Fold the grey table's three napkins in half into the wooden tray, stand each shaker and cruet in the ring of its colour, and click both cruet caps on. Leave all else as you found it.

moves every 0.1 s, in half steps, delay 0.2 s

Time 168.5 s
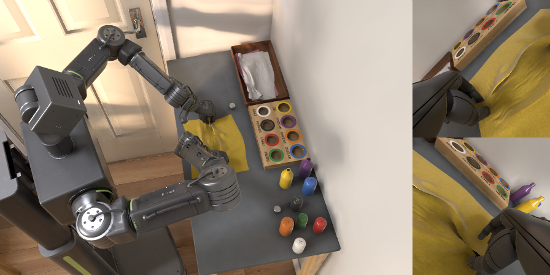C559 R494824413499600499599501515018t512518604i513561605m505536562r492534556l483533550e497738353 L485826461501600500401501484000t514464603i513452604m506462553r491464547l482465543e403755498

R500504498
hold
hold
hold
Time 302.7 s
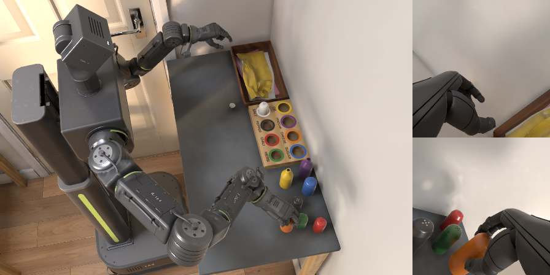C559 R547804357529594482581466451035t513512605i520558605m505561605r492534548l482534544e478737320 L502779516560579513423562484017t512481605i513439606m505464562r492466555l482467550e403811509

R464456605500464500500r500501499
R464472620500464500500e533482537
R468484628500464500500e548478558
R472492632500466500500e555476571
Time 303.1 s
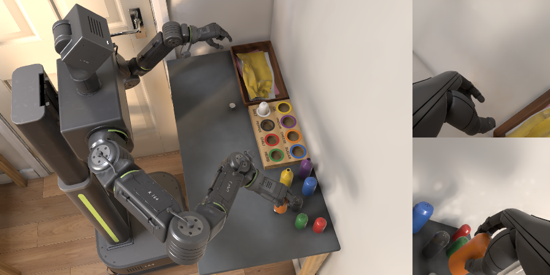C559 R542795371532594488587466466035t513512605i520558605m505561605r492536547l482535543e478733320 L502779516560579513423562484017t512481605i513439606m505464562r492466555l482467550e403810509

R471496634500466500500e556476579
R473498636500466500500e556484585
R481500635500466500500e551490586
R498504632502468500500e547496588
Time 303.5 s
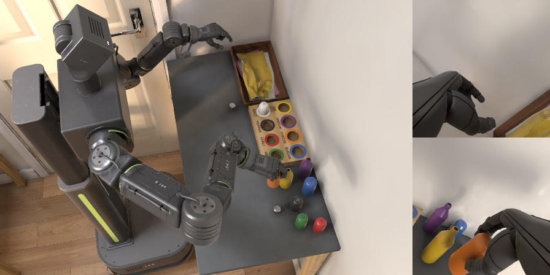C559 R538794392534594493592466483035t513512605i520558605m505561605r492536547l482535543e486729330 L502779516560579513423562484017t512481605i513439606m505464562r492466555l482467550e403811509

R516506628502470500500e543504592
R533510619502472500500e537508589
R545514610502474500500e531512585
R554516601502478500500e526516578
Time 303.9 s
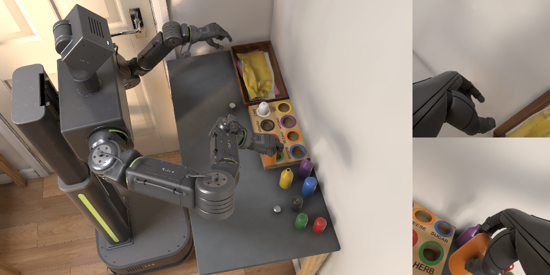C559 R538795414534594499594466499035t513512605i520558605m505561605r492536547l482535543e494728344 L502779516560579513423562484017t512481605i513439606m505464562r492466555l482467550e403811509

R559518591502480498500e522520576
R564520581500484498500e518524572
R563524567500488498500e515526565
R562526553500490498500e512528557
